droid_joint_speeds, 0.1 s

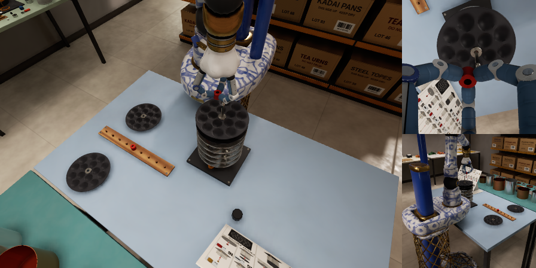R joints -29 2 4 114 -1 64 -96, 355 193 1113, 0 -1 -100, -63 77 -1, 15, tips 0 -17 132, 12 7 133, -14 7 132. Torso joints 582. Base. Camera 721 378 1515, -48 -32 -82, -52 85 -3

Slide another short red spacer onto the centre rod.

[-0.05, 0.07, 0.05, 0.04, -0.01, -0.11, 0.11, 1.00, 0.000, -0.018, 0.007, 0.026, 0.000, 0.008, 0.000, 0.000, 0.000, 0.000, 0.000, 0.000, 0.00]
